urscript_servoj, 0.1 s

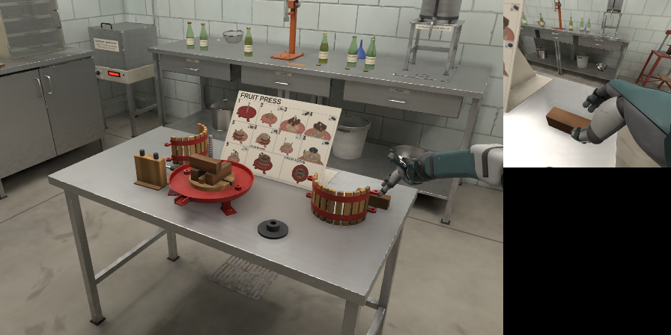R joints 75 63 54 13 49, 312 -782 67, 53 -21 -82, -37 -93 0, 46, tips 15 16 124, 21 78 126, 4 77 125. Torso joints 518. Base. Camera 549 444 716, 14 -89 -44, -99 -16 1
servoj([1.3024, 1.1034, 0.9508, 0.2314, 0.8585])
rq_move(132)
set_thumb([0.015, 0.016, 0.124])
set_index([0.021, 0.078, 0.126])
set_middle([0.004, 0.077, 0.125])
set_torso([0.518])
set_base([0.000, 0.000, 0.0000])

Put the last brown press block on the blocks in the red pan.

servoj([1.3026, 1.1322, 0.9512, 0.2003, 0.8587])
set_base([0.000, 0.000, -0.0001])
